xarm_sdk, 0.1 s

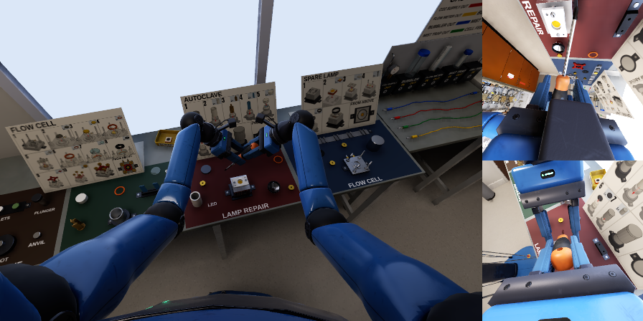R 610 6 239, -1 71 -71, 100 1 0, 32. L 609 32 212, 0 -70 -72, 100 1 -2, 47. Base. Camera 103 4 910, 57 3 -82, 6 -100 0
right.set_servo_cartesian([609.6, 6.1, 238.7, -179.8, -45.1, 90.2])
right.set_gripper_position(290)
left.set_servo_cartesian([609.0, 32.1, 211.5, -178.8, 44.1, 91.5])
left.set_gripper_position(421)
base.move(0.0, 0.0, 0.0)

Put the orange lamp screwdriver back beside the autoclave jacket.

right.set_servo_cartesian([609.4, 6.2, 239.1, -179.8, -45.1, 90.2])
right.set_gripper_position(2)
left.set_servo_cartesian([608.6, 28.3, 206.6, -178.9, 44.1, 91.5])
base.move(0.1, 0.1, 0.0)
